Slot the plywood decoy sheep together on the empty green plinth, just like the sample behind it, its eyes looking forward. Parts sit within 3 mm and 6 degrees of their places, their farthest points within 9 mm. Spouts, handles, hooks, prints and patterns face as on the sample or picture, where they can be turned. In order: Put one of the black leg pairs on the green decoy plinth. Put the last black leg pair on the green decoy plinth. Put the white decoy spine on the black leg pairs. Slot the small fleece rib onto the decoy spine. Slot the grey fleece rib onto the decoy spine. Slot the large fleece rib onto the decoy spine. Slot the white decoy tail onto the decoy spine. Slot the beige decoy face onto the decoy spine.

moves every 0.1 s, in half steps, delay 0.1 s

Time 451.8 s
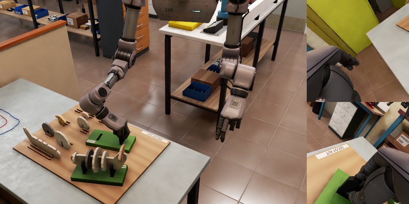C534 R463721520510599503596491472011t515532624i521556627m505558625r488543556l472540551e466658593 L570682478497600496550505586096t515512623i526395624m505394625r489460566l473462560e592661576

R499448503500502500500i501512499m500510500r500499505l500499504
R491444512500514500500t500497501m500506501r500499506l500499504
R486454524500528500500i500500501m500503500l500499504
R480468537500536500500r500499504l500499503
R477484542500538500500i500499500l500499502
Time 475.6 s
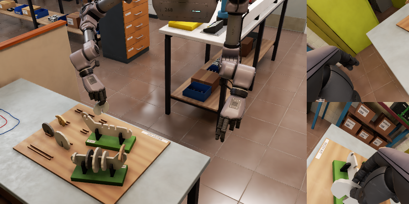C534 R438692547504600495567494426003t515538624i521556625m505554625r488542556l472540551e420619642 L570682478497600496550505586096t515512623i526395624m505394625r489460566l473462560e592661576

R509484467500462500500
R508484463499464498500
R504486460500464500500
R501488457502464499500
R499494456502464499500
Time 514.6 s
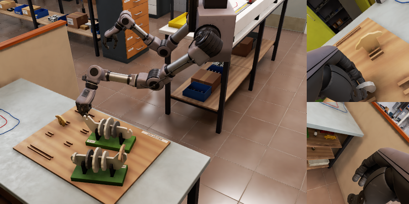C534 R430697717495600499401495489024t515527624i522566625m505566625r489540566l473537559e519698706 L408726573497600496553505585005t515466625i521446625m505446626r489460566l473462559e504690593

L500496500t505462480r500500497
L500480500500502500500i498521490r500500497l500500498
L501462502500508500500i498522490l500500498
L504450505500520500500r500500497l500500498
L509446507500532500500r500499497l500500498
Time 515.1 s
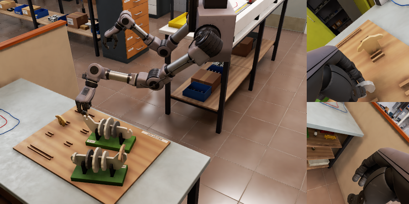C534 R430697717495600499401495489024t515527624i522566625m505566625r489540566l473537559e519698706 L408722573497600496555505583002t514463624i521445626m505445625r489460561l473462555e504690593

L513450512500536500500
L514450514500536500500i498522489r500499498l500499498
L514452516499536498500
L516452515499538498500r500499498l500499498
L516454515500538500500
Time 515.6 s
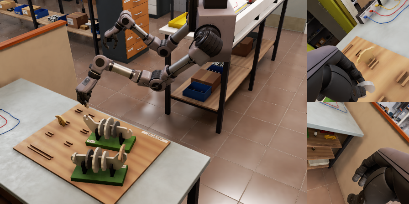C534 R430697717495600499401495489024t515527624i522566625m505566625r489540566l473537559e519698706 L412708576496600497579505562002t514463624i521446626m505445625r488459558l473462553e508693595

L517456517500536500500
L517458517500536500500t507464481r500499499l500499499
L515456518500536500500
L514456516500536500500
L516456515502536499500
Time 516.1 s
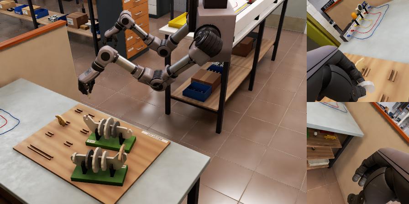C534 R430697717495600499401495489024t515527624i522566625m505566625r489540566l473537559e519698706 L416696581495600498595506531002t515463624i521446626m505445625r488457556l472461551e509693596

L516456515501536497500
L516458515499536498500
L514464514500530500500
L510476509500520500500
L506486504500510500500
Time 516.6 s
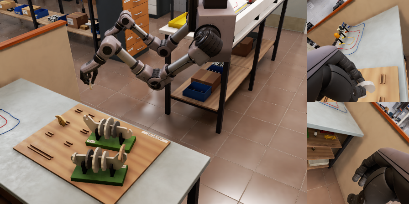C534 R430697717495600499401495489024t515527624i522566625m505566625r489540566l473537559e519698706 L420685585495600499600505499002t515463624i521446626m505445625r488457556l472460551e506691595

hold
L500500500502500499500
hold
hold
hold
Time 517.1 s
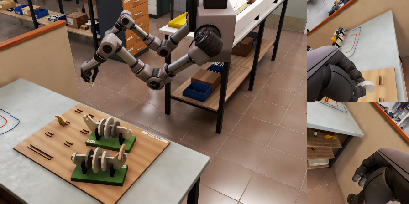C534 R430697717495600499401495489024t515527624i522566625m505566625r489540566l473537559e519698706 L421683586495600500600505495002t515463624i521446626m505445625r488457556l472460551e505690594

B500499505
B501498514
B501497525
B502496535
B502494544
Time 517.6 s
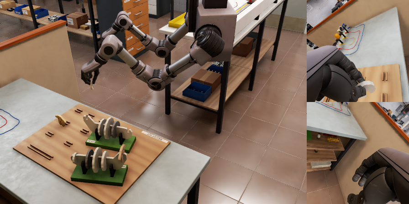C534 R425697710495600499401495484024t515527624i522566625m505566625r489540566l473537559e516698704 L423683579495600500600505500002t515463624i521446626m505445625r488457556l472460551e506690592

B502493552
B502492560
B503491567
B504491571
B504490576
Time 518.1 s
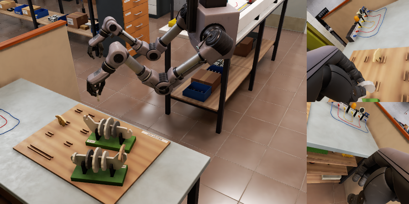C534 R408697674496600498409495460024t515527624i522566625m505566625r489540566l473537559e496697690 L438683547495600499597505524002t515463624i521446626m505445625r488457556l472460551e515690579

B504489579
B504489580
B504490580
B504490580
B504490578
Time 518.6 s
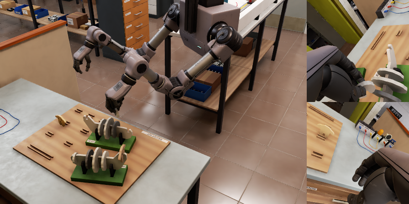C534 R399697632496600497423495437024t515527624i522566625m505566625r489540566l473537559e481697674 L462683517495600497587505550002t515463624i521446626m505445625r488457556l472460551e527690570

B503490573
B503491569
B503492561
B503493554
B502494547
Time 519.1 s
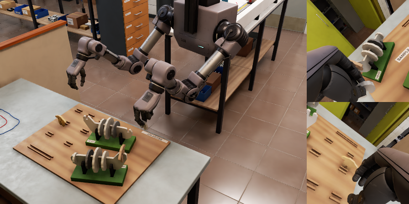C534 R402697591497600496441495419024t515527624i522566625m505566625r489540566l473537559e470697651 L492683496496600496571505570002t515463624i521446626m505445625r488457556l472460551e542690564

B501495537
L500502500499500498500 B501496528
B501498518
L498500501 B501499508
hold
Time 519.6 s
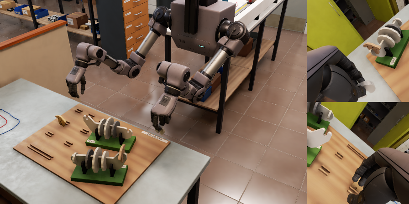C534 R406697573498600496451495413024t515527624i522566625m505566625r489540566l473537559e467698640 L507683489497600496563505578002t515463624i521446626m505445625r488457556l472460551e549690562

hold
hold
hold
hold
hold
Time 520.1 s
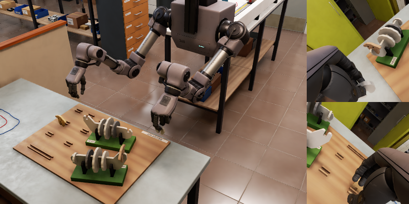C534 R406697573498600496451495413024t515527624i522566625m505566625r489540566l473537559e467698639 L507683489497600496563505578002t515463624i521446626m505445625r488457556l472460551e549690562

R480512492500502500500
R460526483500506500500
R439538473500508500500
R424548468498510501500
R415554467499510503500
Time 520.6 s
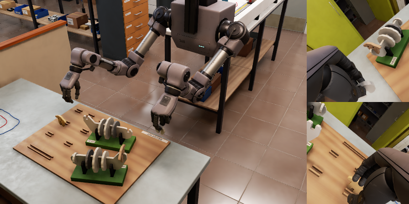C534 R394705568498600496446495416024t515527624i522566625m505566625r489540566l473537559e464693636 L507683489497600496563505578002t515463624i521446626m505445625r488457556l472460551e549690562

R420550468499510503500
R437540472499510503500
R452530479
R474516488501504502500
R490504497501502502500
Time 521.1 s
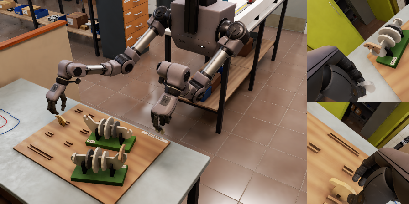C534 R379714562498600496441495419024t515527624i522566625m505566625r489540566l473537559e460684629 L507683489497600495563505578002t515463624i521446626m505445625r488457556l472460551e549690562

hold
R500500500
R501502497m500499500
R505514490498500501500t500504500i500497500m500495500
R507526485
